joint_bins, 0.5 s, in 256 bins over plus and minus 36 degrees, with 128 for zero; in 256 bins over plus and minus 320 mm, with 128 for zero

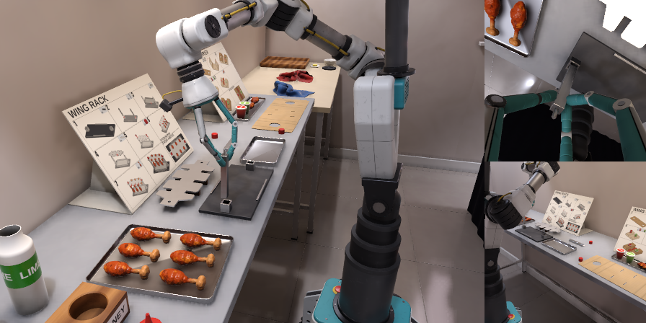R joints 132 -18 -97 74 147 -86 168, 355 290 1003, -36 -4 -93, 15 -99 -2, 8, tips 0 -19 199, 6 4 198, -4 4 197. Torso joints 244. Base. Camera -52 1040 1399, 39 -81 -43, -90 -43 0

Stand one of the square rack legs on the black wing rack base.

123 129 125 133 125 134 127 9 128 128 128 128 128 128 128 128 128 128 128 128 128
